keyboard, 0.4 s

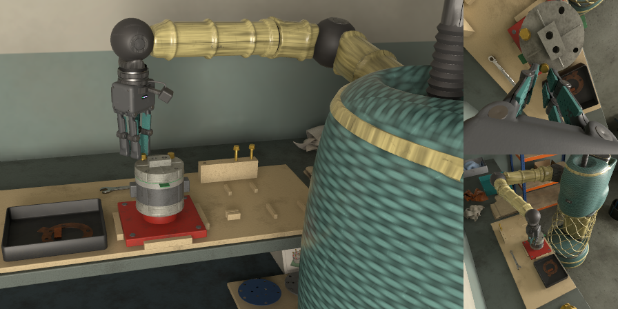R -194 460 1129, -1 100 0, -50 -1 -87, 19. Base. Camera 642, 1 38 92, 100 -3 0

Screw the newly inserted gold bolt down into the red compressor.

> a1 s16 q43 x12
